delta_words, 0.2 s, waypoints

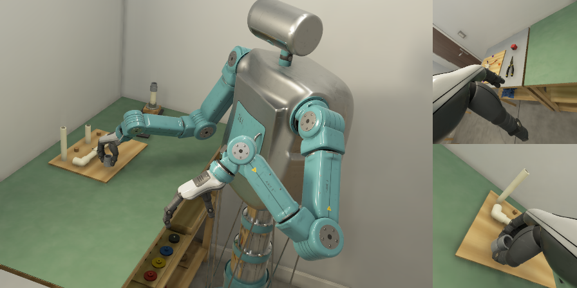R -280 934 1476, 0 100 0, -83 0 56, 27, tips 15 25 124, 22 67 126, 4 68 125. L 31 724 925, 0 100 0, 93 0 38, 96, tips 15 12 123, 21 -106 124, 4 -106 125. Base. Camera 988, 6 48 87, 99 -13 0

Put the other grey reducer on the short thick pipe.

R right 10 up 20 away 50 cw 1 close 14t501512498i499492498m500496499 L right 0 tipaway 0 B500500500
